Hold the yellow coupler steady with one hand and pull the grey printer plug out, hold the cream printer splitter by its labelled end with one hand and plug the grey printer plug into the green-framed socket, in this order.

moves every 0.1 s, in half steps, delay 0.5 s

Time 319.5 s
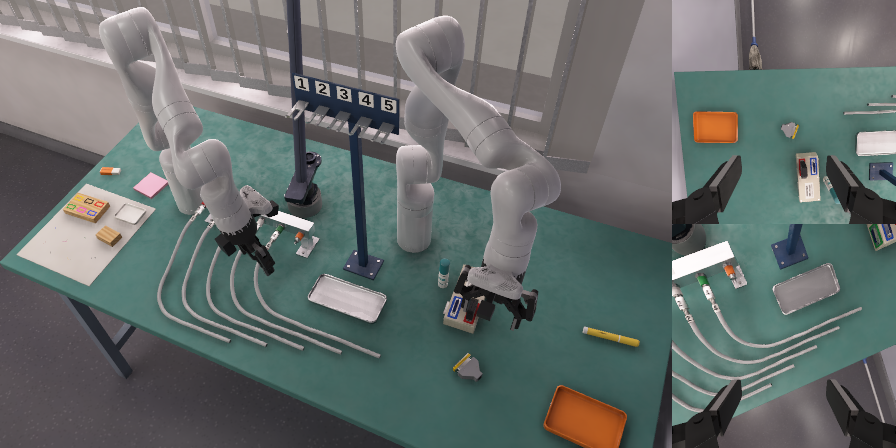C550 R437783460516599502565491424085e387674522 L554766407492599488412498548085e531669487

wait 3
L501502503
L501504503503498499500
L501506503503496499500
L501508503503496499500
L502508505503496499500
L501510507503496499500e507500499
L501512507503496499500e509500499
L503510508505494498500e505500498
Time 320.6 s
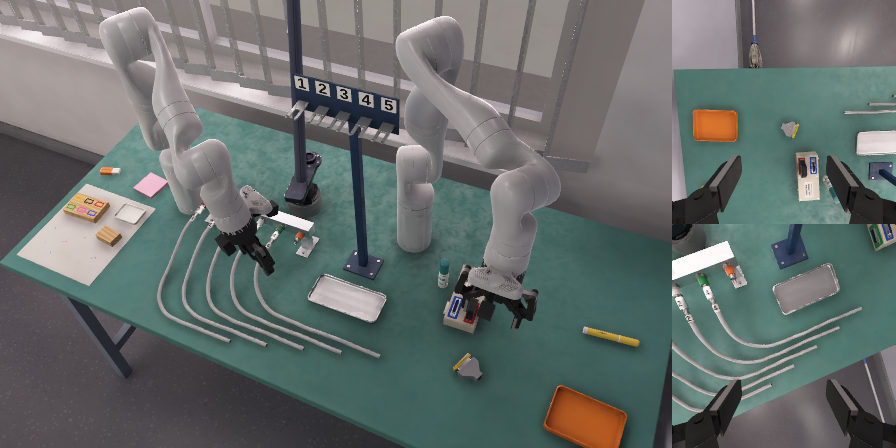C550 R437783460516599502565491424085e387674522 L554767408492599490411498546085e531669487

L503512508505492498500e504502495
L503514508505492498500e504502495
L504516510505492498500e504502495
L504516510505492498500e504502495
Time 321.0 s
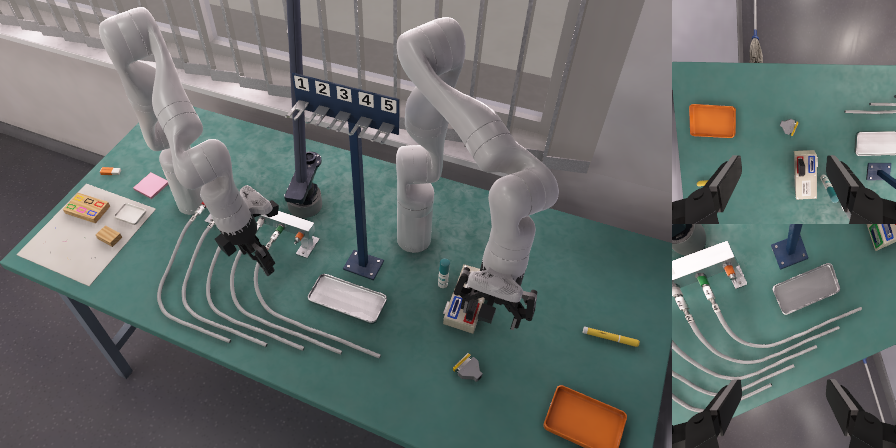C550 R437783460516599502565491424085e387674522 L554769409493599491410498544085e531669486

L505518513506492496500e505502493
L505520513506492496500e507502494
L503520512506490496500e507502494
L505518513506490496500e508502492
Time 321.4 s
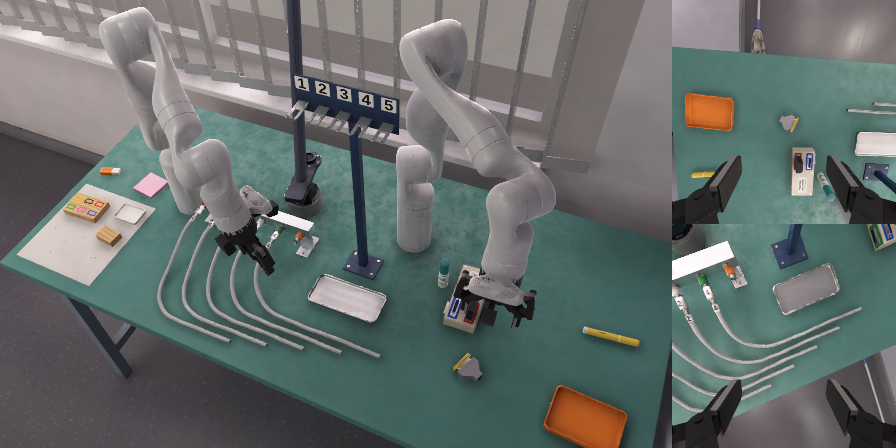C550 R437783460516599502565491424085e387674522 L555772411495600495407498538085e532670485

L505518513506490496500e507502494
L506520516507490494500e509502493
L506522516507490494500e509502493
L505520515506488496500e509504493
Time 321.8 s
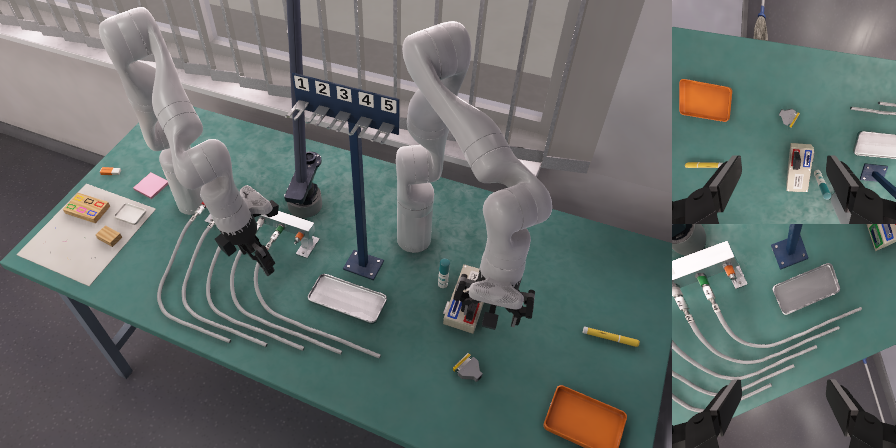C550 R437783460516599502565491424085e387674522 L556776414498600500405499531085e534670484

L506520516507488494500e509504493
L506522516507488494500e509504493
L508522517505488493500e511504494
L506520516505488493500e511502494
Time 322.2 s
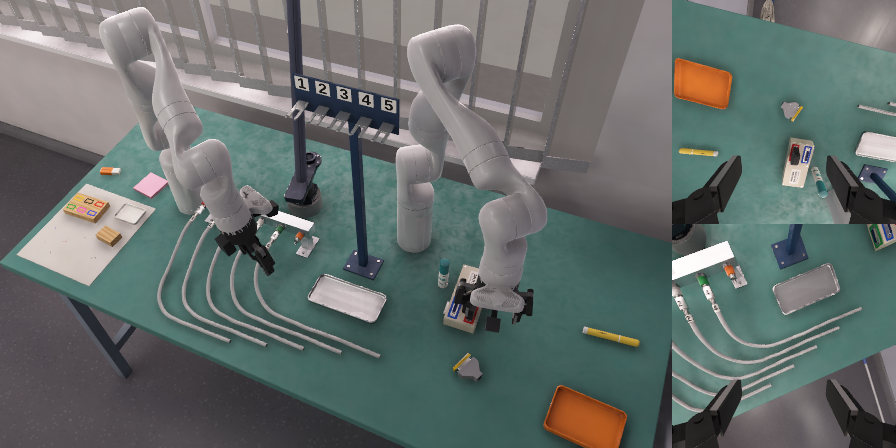C550 R437783460516599502565491424085e387674522 L557781417502600505403501524085e536671483

L505520515505490493500e511504494
L508520517506488492500e512504492
L507520514504488491500e514504493
L505520513503490493500e513504495
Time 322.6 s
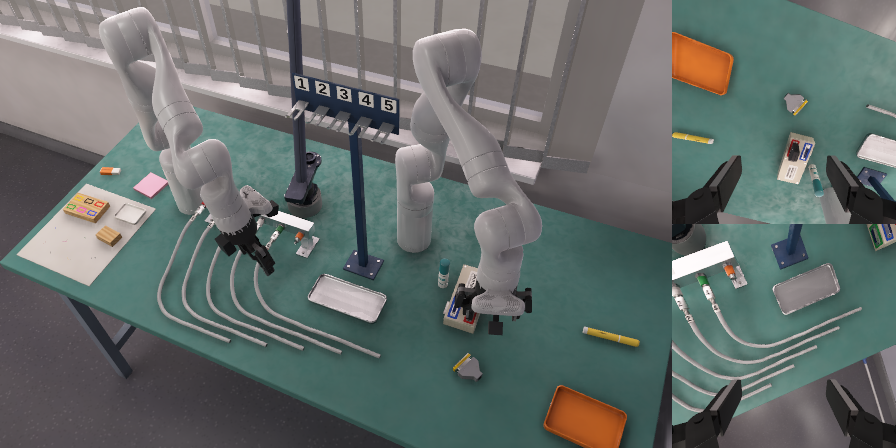C550 R437783460516599502565491424085e387674522 L559786421506599510401504514085e538671481

L507520514503488493500e513504495
L507518514501488492500e515504495
L505518513501490492500e515504495
L504518510501490492500e516504494
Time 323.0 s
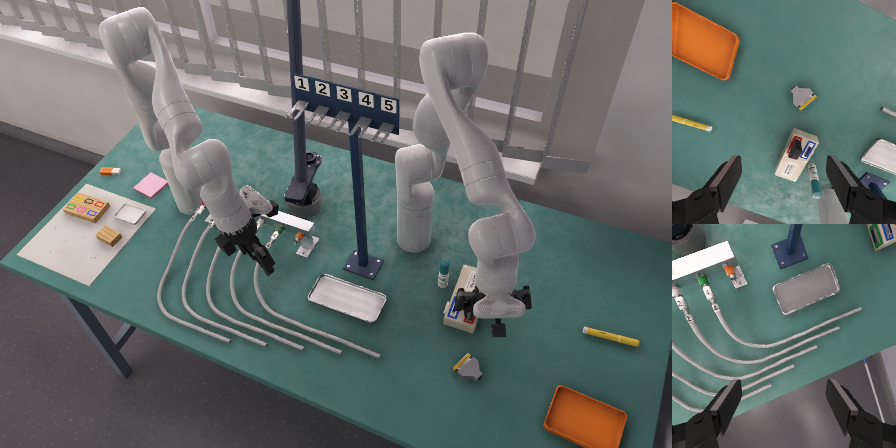C550 R437783460516599502565491424085e387674522 L561790424510598514401510505085e541672480

L506518511501488492500e516506494
L506518511499488493500e517504496
L505516509499490493500e516504498
L503516508499490493500e517504496
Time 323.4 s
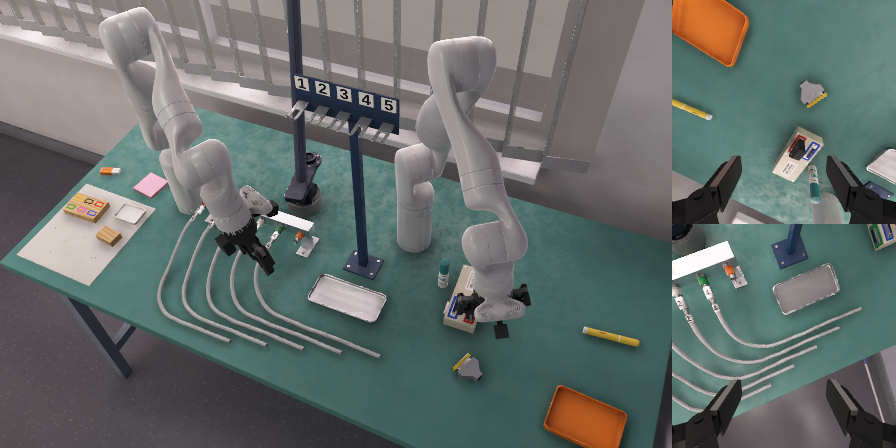C550 R437783460516599502565491424085e387674522 L562795427515597517401515496085e544673479

L502516505497490492500e519504497
L504514506497490492500e519504497
L502514505496492494500e518504499
L501514503494492493500e518504499
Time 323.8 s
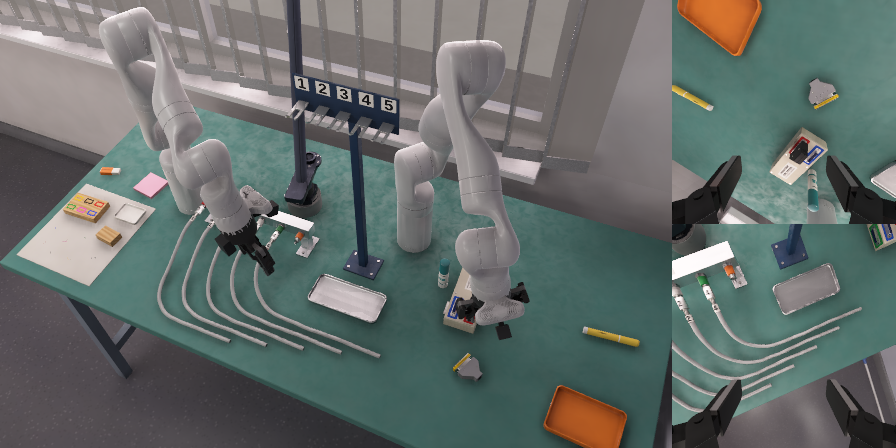C550 R437783460516599502565491424085e387674522 L563799429519596519403521488085e548674477

L499512502494490493500e518506499
L500512500493490495500e518506499
L501512498493492495500e520506500
L498510499493492495500e520506500
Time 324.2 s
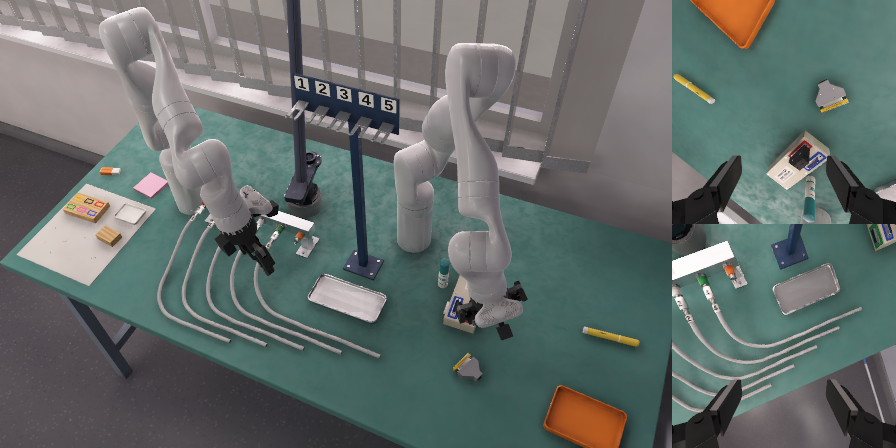C550 R437783460516599502565491424085e387674522 L564802431523596518406526480085e552675477

L498510499493492497500e519504501
L497510497493492497500e519504501
L495510496491492496500e519506501
L496506494490492498500e518504503
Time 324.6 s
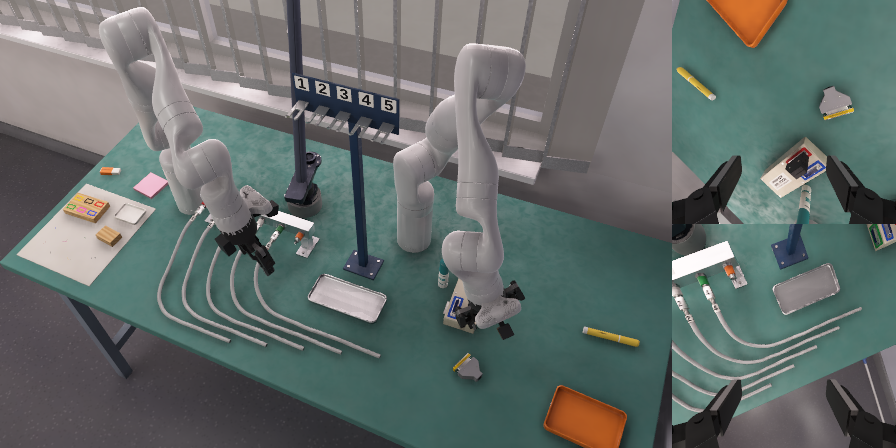C550 R437783460516599502565491424085e387674522 L564805431526595515409529472085e556677476

L495506496490492498500e518504503
L493506495490492498500e518504503
L491506492489494500500e518506503
L492506492489494500500e518506503
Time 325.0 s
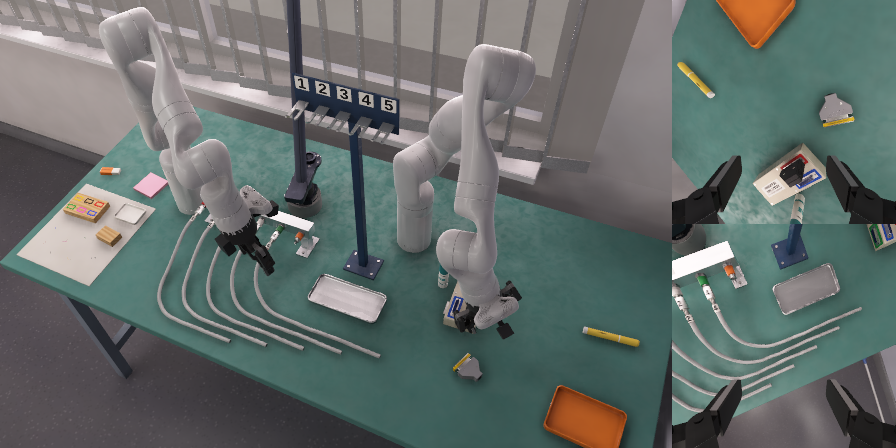C550 R437783460516599502565491424085e387674522 L563807430528596511412530464085e560678476

L492504492489494500500e517504505
L493502491490492502500e517504505
L491502490490494502500e516504504
L491502492488494502500e516506504
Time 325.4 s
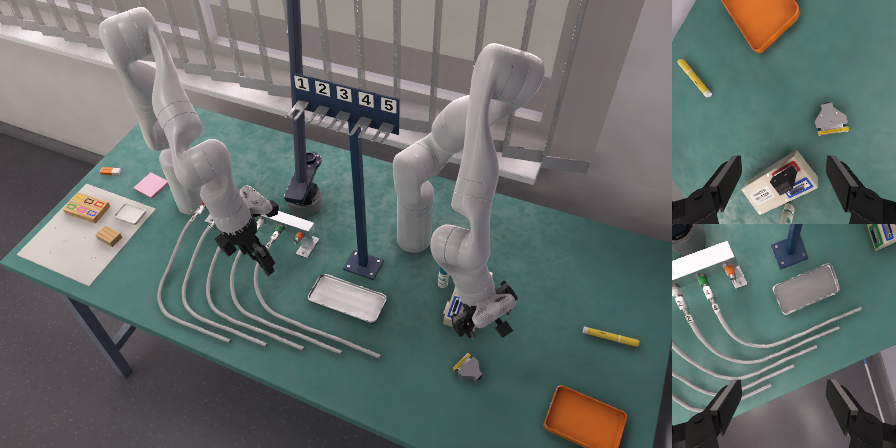C550 R437783460516599502565491424085e387674522 L562808429528596505414527456085e565679477

L491500492488494502500e516504504
L491500492490494502500e516504504
L489500491490494502500e514506504
L491500492490494502500e514504504
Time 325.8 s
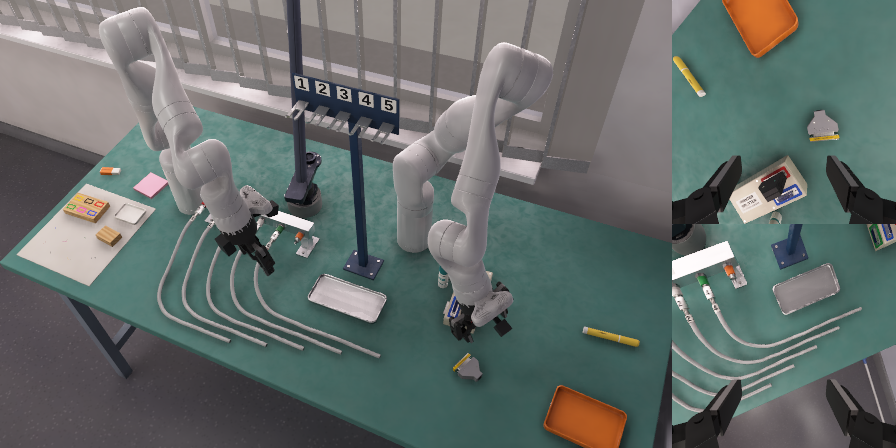C550 R437783460516599502565491424085e387674522 L560809427527596499416523450085e568680478

L491498492490496502500e513504505
L491498492492496503500e513504505
L489498491492496503500e511504505
L491498492492494503500e511504505
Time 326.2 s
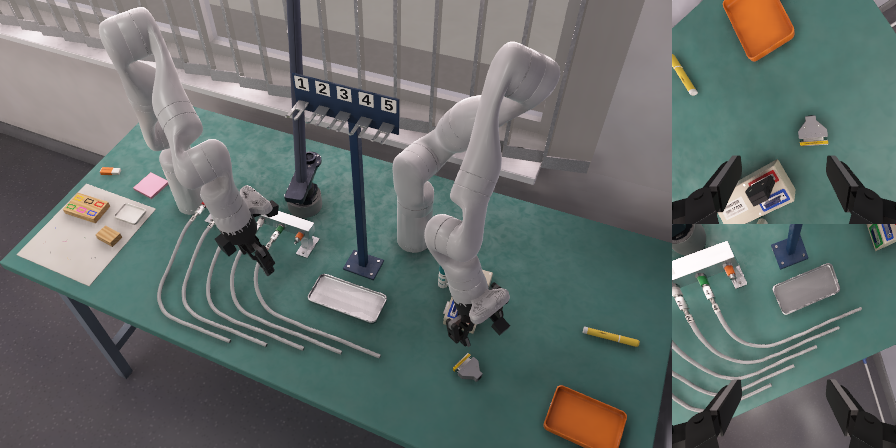C550 R437783460516599502565491424085e387674522 L558809425526596492419518444085e572681479

L492498492492494503500e511504505
L492498494492496503500e510504507
L492496492492498503500e508502506
L492496492494498504500e508502506
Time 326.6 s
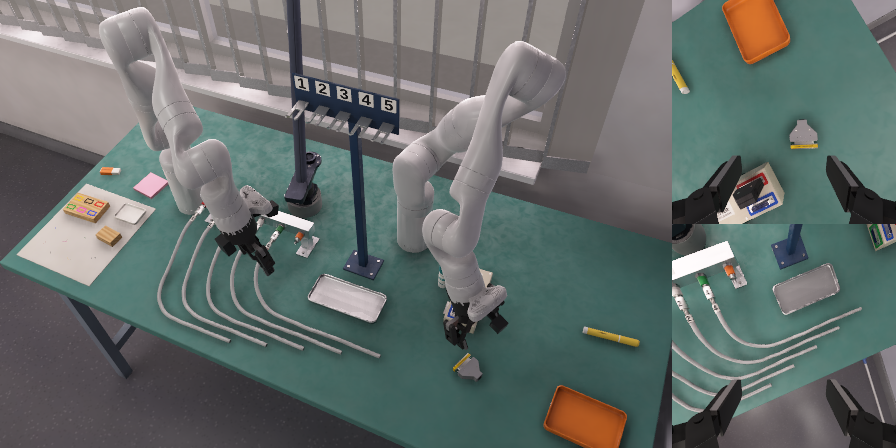C550 R437783460516599502565491424085e387674522 L555809423524596487421512440085e574682480

L493498495495496502500e507502503
L493498495495496502500e506502500
L493498495495498502500e506502502
L495498496e507502503
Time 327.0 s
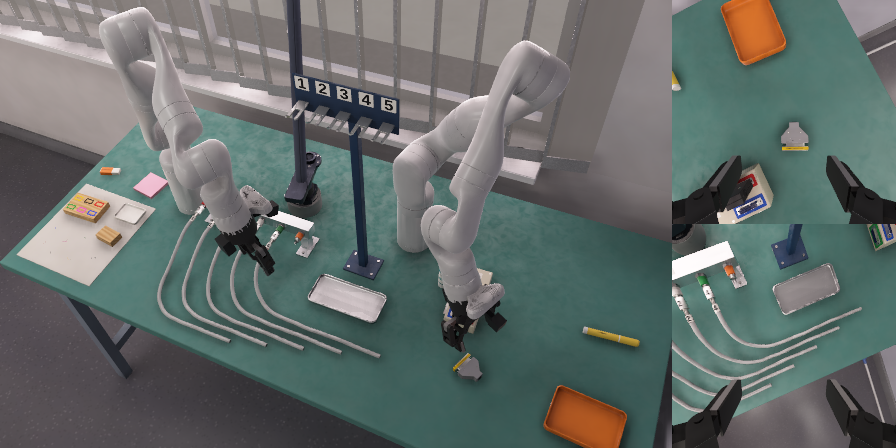C550 R437783460516599502565491424085e387674522 L554808421523596482423506437085e577683482

L496498498497498501500e506502502
L496498498497498501500
L496500498497500501500
hold
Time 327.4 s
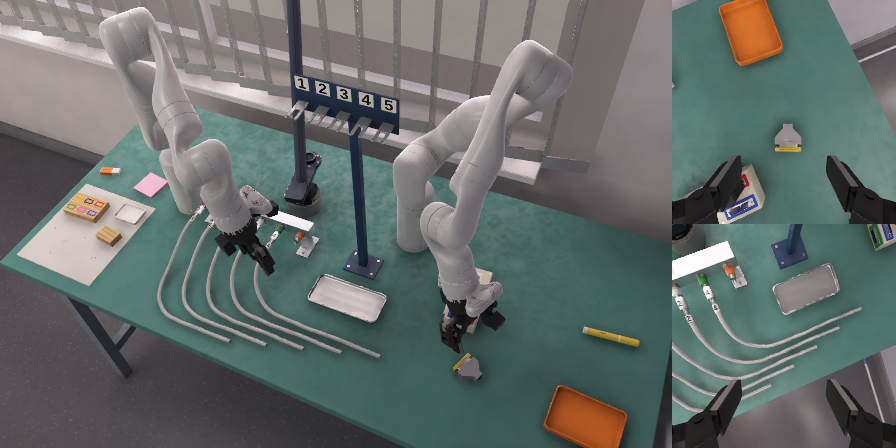C550 R437783460516599502565491424085e387674522 L552807420521595479424502435085e578683482

hold
hold
L499510502
L496524505
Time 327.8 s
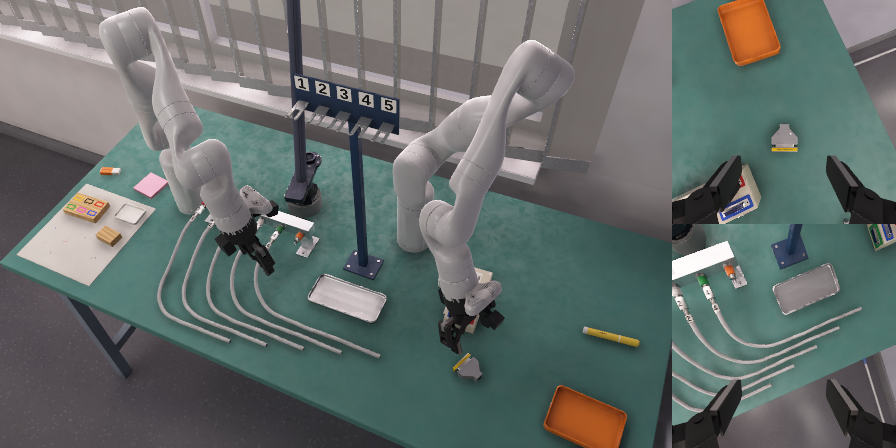C550 R437783460516599502565491424085e387674522 L551807419521595477424500434085e579683482

L492548508e507520464
L488564508499500502500e506530446
L488576512e502536434
L488580512e503544427
L492574509e504548430
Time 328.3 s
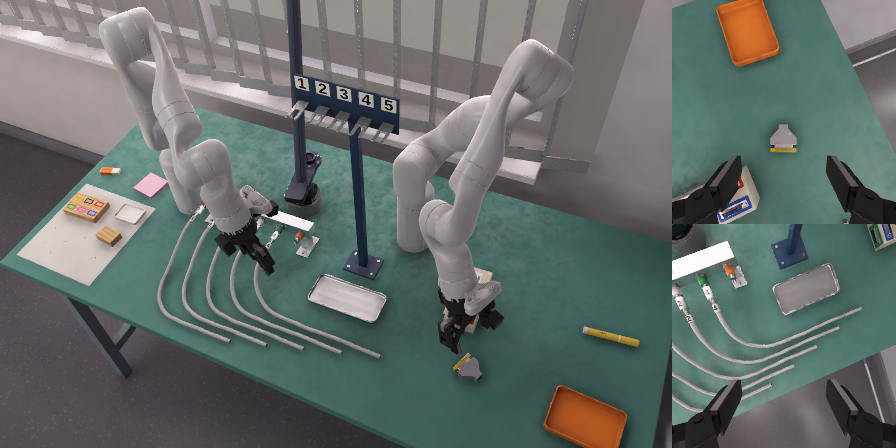C550 R437783460516599502565491424085e387674522 L551809419521595477424500434085e578684481

L493560506e505544441
L495544502
L497530503
L500518500
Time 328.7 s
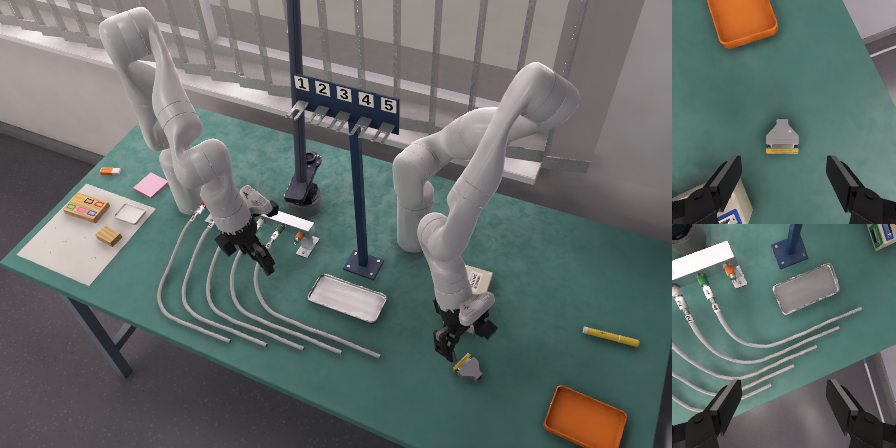C550 R437783460516599502565491424085e387674522 L549824422520595477425500434085e580692466

L500508500
hold
L500500500
L501500498
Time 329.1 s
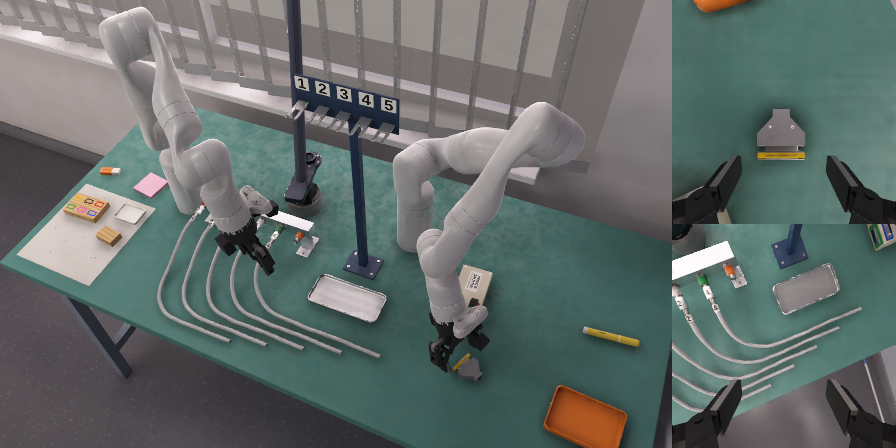C550 R437783460516599502565491424085e387674522 L548836422520595477425499434085e581701456

L501500498500500500460
L500500500500500500460
L500500500500500500460
L500500500500500500460
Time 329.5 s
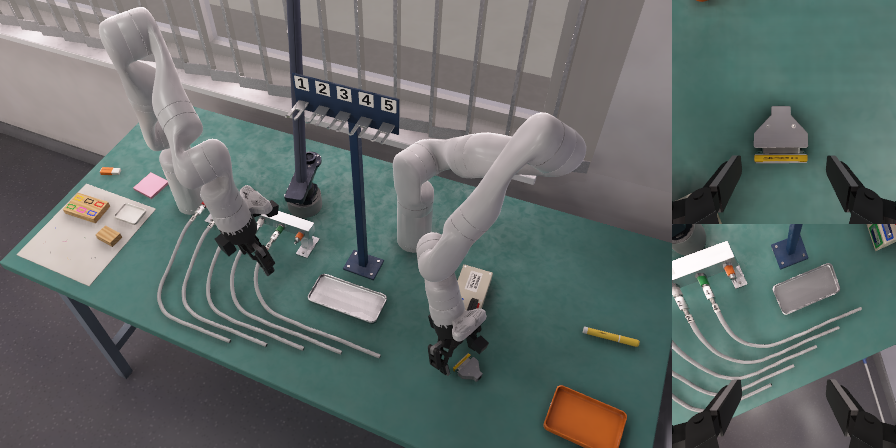C550 R437783460516599502565491424085e387674522 L548838423520595476425500434085e581702455

L500500500500500500460
L500500500500500500490
L500500500500500500490
L500500500500500500490
hold
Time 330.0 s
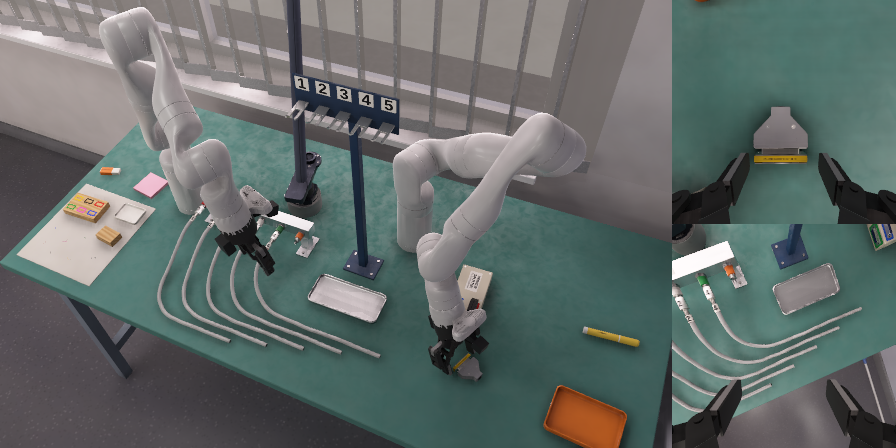C550 R437783460516599502565491424085e387674522 L548838423520595477425500434053e581702455

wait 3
L500494500
L500486500
L499480502500506500500
L498480506500514500500
L497480507499524502500
L496486509501530503500
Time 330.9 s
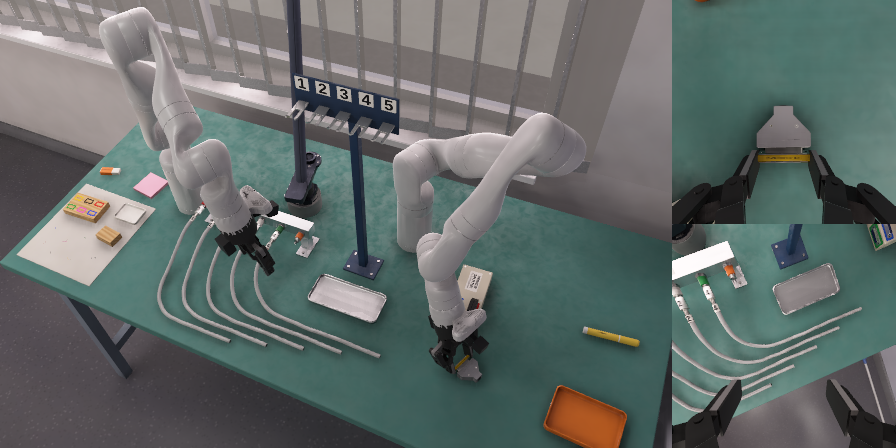C550 R437783460516599502565491424085e387674522 L548837423520595477425500434053e581701455

L498490510501534503500
L496492509499536502500
L495492511499536502500
L495492511502536501500e522494535
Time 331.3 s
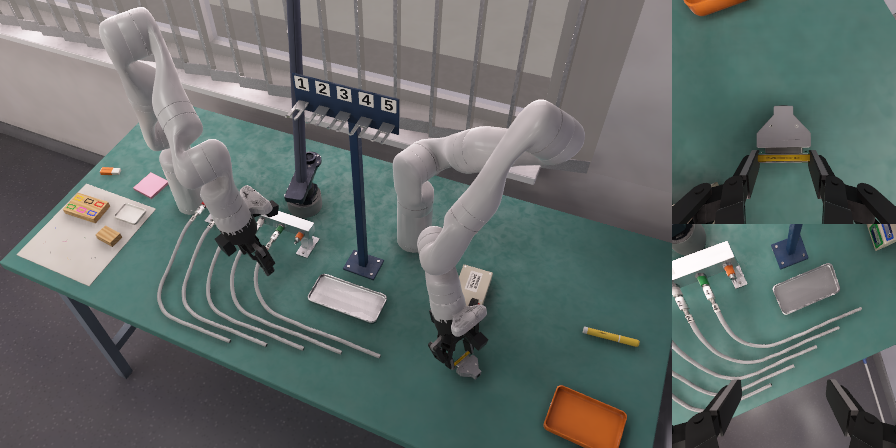C550 R437783460516599502565491424085e387674522 L547833424517595474418499443053e581697461

L497492512502536501500e522494535
L495494513501534503500e513490536
L495494511499532502500e501482533
L498494510499530502500e498484530
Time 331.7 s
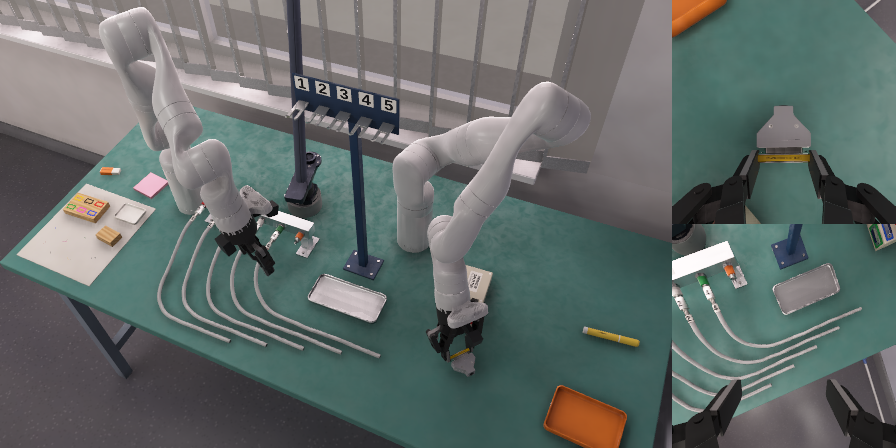C550 R437783460516599502565491424085e387674522 L546831426509595471406499467053e585694469

L498494510501528503500
L499494508501526503500
R500500500500500500465 L498494506499526502500e520506524
R508504497501502498500 L497496507500526500500e540520523
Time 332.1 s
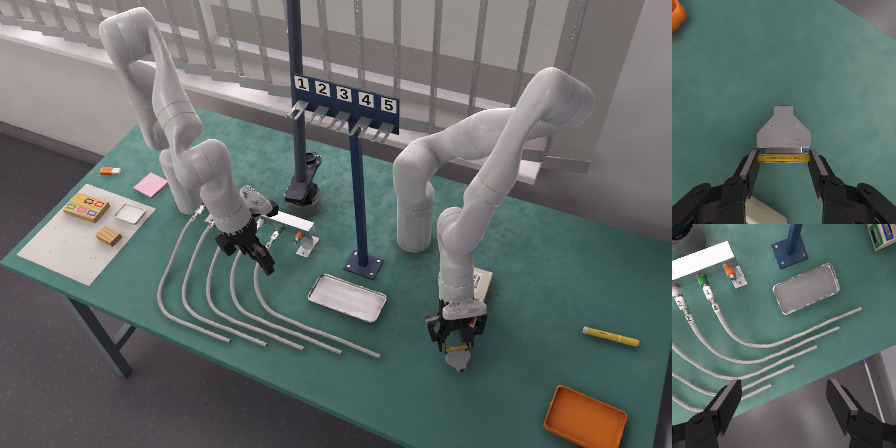C550 R437783460516599502565491424085e387674522 L545830428500596471400498494053e588692477

R518508494504502495500 L496496509502526501500e551530524
R525510493505502493500 L496496509501526503500e554538525
R540516489507506488500 L496496509499526502500e559546525
R557526483511508483500 L496496509500528500500e562554524
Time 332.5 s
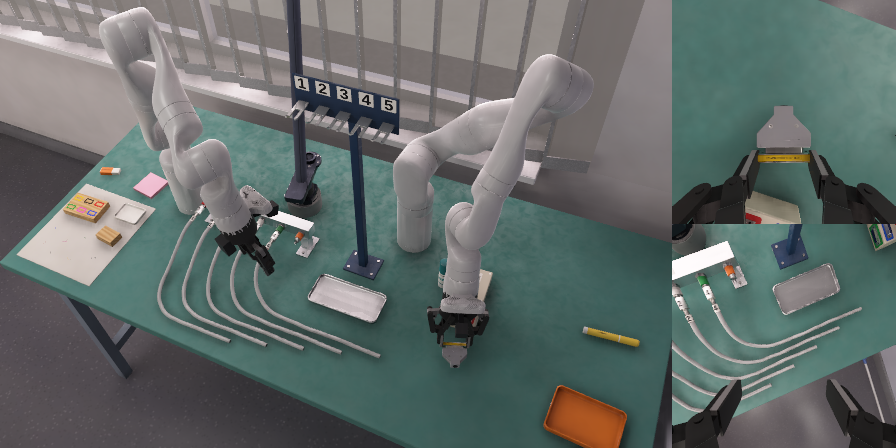C550 R437783460516599502565491424085e387674522 L545828430493596471401497515053e590691483

R568534477515510480500 L496494509502530501500e565564521
R583536472516514477500 L496494509501532503500e567574522
R590540473519514475500 L495496511501532503500e558572518
R590540471517514475500 L495496511500532500500e538554512
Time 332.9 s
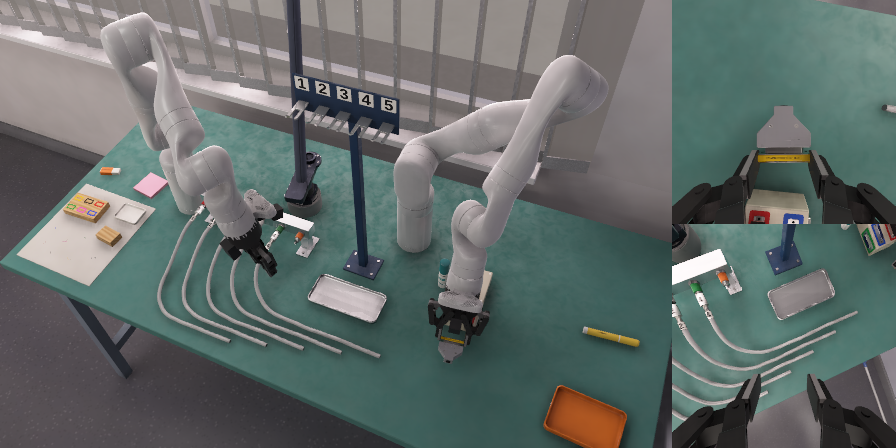C550 R443785458522597505562490422050e389677517 L544827432487596474406496535053e602698489

R589538470517514475500 L495494511500534500500
R593538470518514473500 L497494512502534501500
R594542468519514471500 L495494511501534503500
R596542467519516471500 L495494511501536503500
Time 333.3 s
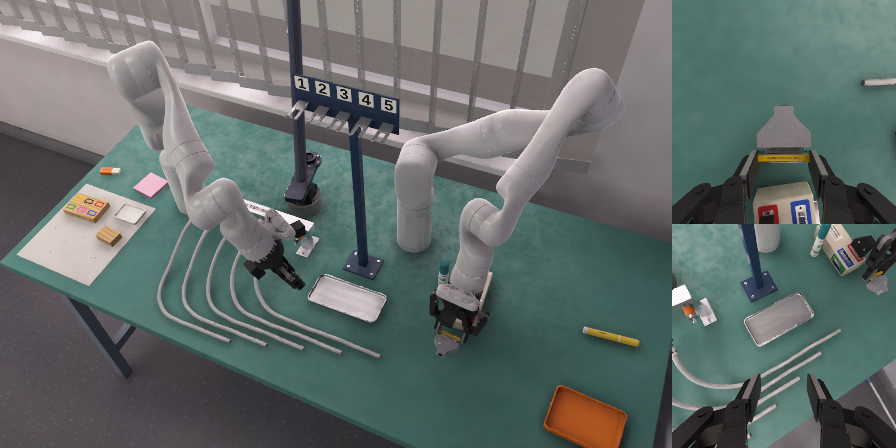C550 R461793453538591515553492416050e393687501 L543826435480595478418495557053e615713494

R596542467519516471500 L495494511502536501500
R596542467519516471500 L495494511502536501500
R594542468519516471500 L495494511502534501500e513534490
R590538471518514473500 L497494512502532501500
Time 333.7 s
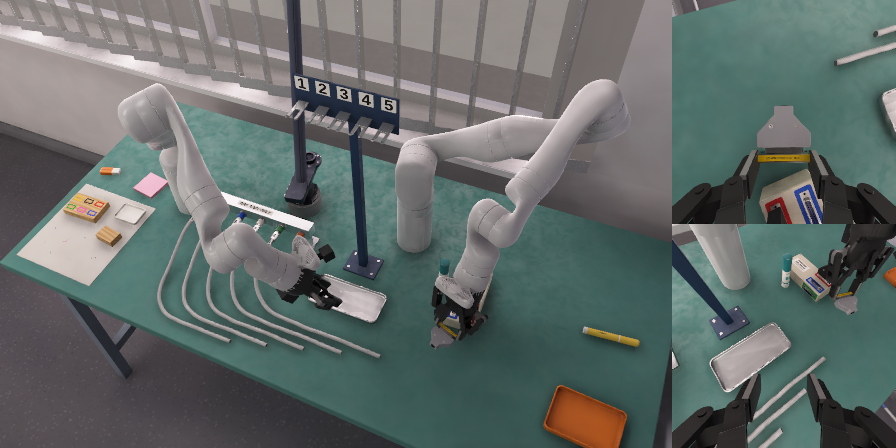C550 R481802446556580522543495410050e396702486 L542824437474595484436495576053e620721496

R578532474514512478500 L498496510500528500500
R555522482510510482500e519562482 L497498507502520501500
R533512488505506489500 L497498503502512501500
R516506494502504494500
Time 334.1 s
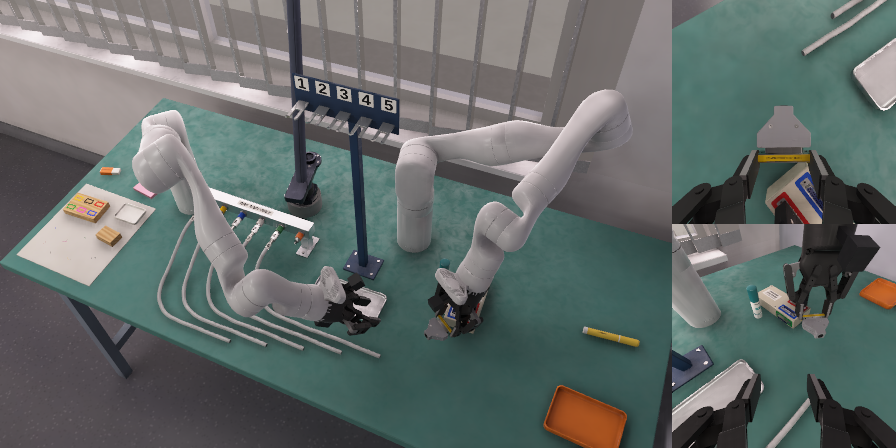C550 R503811439574562525532501405050e400724472 L541823440470595493459494591053e624728495

hold
hold
hold
hold
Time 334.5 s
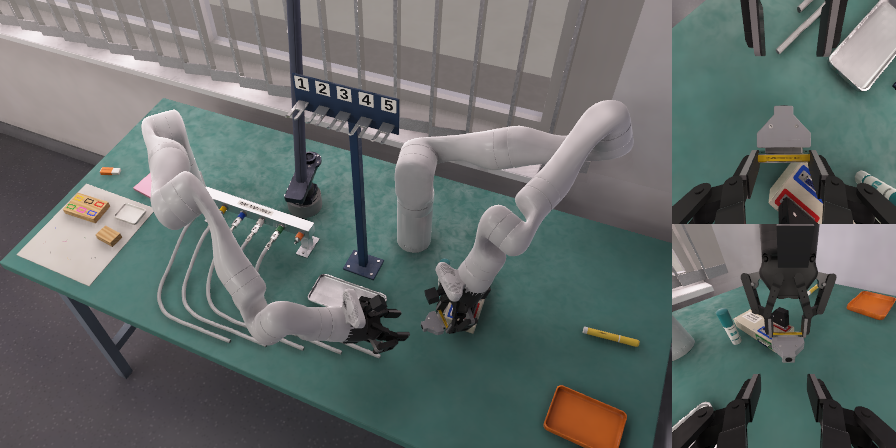C550 R515817435582551525526506404050e404739467 L541822442469595498475493597053e625731493

hold
R506504502
R514508504499500502500
R525514508498498504500
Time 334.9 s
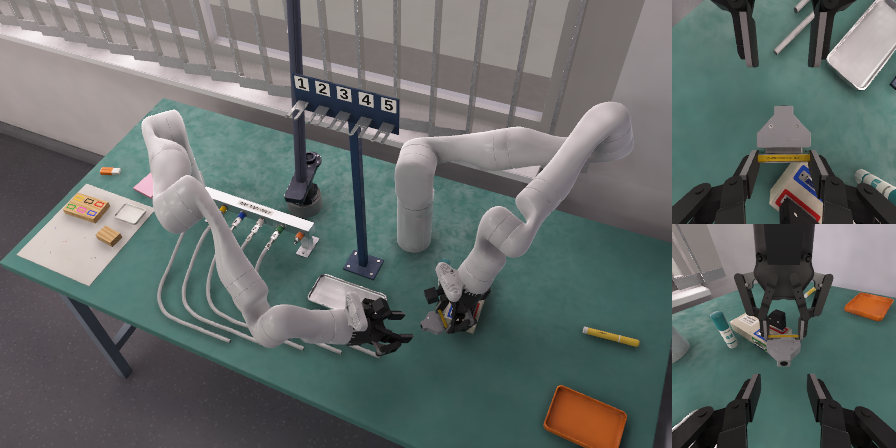C550 R516817434583550525525506403050e404740467 L541822442469595499475493597053e625731493

R530516511498498504500
R528518510498498504500
R523516508498500504500
R516510503
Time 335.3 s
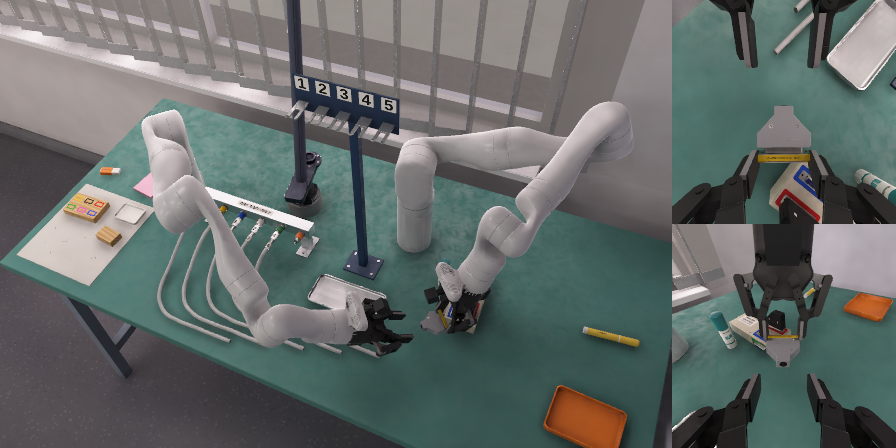C550 R517818435583550525525506403050e405740467 L541822442469595499475493597053e625731493

R510504502
hold
hold
hold
